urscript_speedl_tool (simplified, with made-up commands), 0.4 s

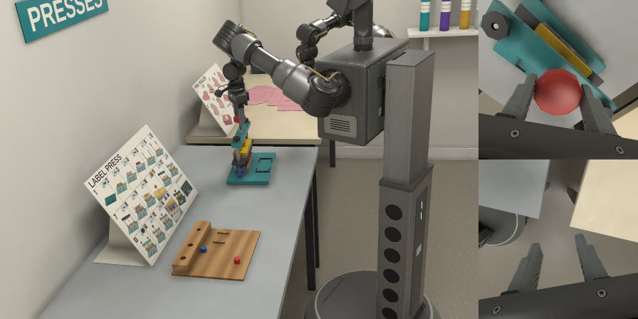R 241 758 2197, 0 100 0, -23 0 97, 42. L -68 743 1960, 0 100 -1, -32 1 95, 53. Base. Camera 1759, -4 43 90, 100 9 0

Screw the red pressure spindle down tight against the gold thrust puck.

right: speedl(in_tool([0.000, 0.000, 0.000, 0.00, 0.00, 0.00]), a=5)
right: rq_move(158)
left: speedl(in_tool([-0.002, -0.001, 0.000, 0.00, 0.00, 0.06]), a=5)
left: rq_move(103)
set_base([0.000, 0.000, 0.000])
